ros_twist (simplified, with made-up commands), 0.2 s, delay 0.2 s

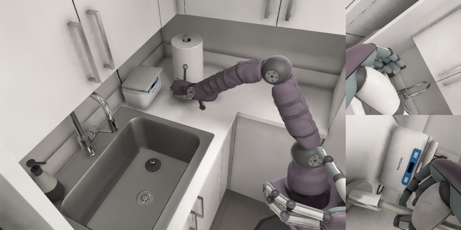R 360 -807 103, -21 -91 -37, 97 -23 0, 0, tips 16 36 120, 18 46 121, 7 37 66, -9 37 58, -23 35 52. L 383 45 514, 21 -98 0, -96 -21 15, 114, tips 15 24 137, 21 -109 141, 4 -109 141, -13 -110 136, -28 -111 118. Camera 663 267 975, -16 -70 -70, -95 31 -9

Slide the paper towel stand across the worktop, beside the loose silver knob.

right_twist: {linear: {x: -0.003, y: 0.132, z: 0.002}, angular: {x: -0.05, y: -0.04, z: 0.01}}
right_gripper: {position: 0.001}
right_thumb: {thumb_x: -0.007, thumb_y: -0.040, thumb_z: 0.020}
right_index: {index_x: -0.008, index_y: 0.038, index_z: 0.021}
right_middle: {middle_x: 0.000, middle_y: 0.005, middle_z: -0.016}
right_ring: {ring_x: -0.005, ring_y: 0.007, ring_z: -0.013}
right_little: {little_x: -0.005, little_y: 0.004, little_z: -0.010}
left_twist: {linear: {x: 0.002, y: 0.002, z: -0.001}, angular: {x: 0.00, y: 0.00, z: 0.00}}
left_gripper: {position: 0.114}
left_thumb: {thumb_x: 0.000, thumb_y: 0.000, thumb_z: 0.000}
left_index: {index_x: 0.000, index_y: 0.000, index_z: 0.000}
left_middle: {middle_x: 0.000, middle_y: 0.000, middle_z: 0.000}
left_ring: {ring_x: 0.000, ring_y: 0.000, ring_z: 0.000}
left_little: {little_x: 0.000, little_y: 0.000, little_z: 0.000}
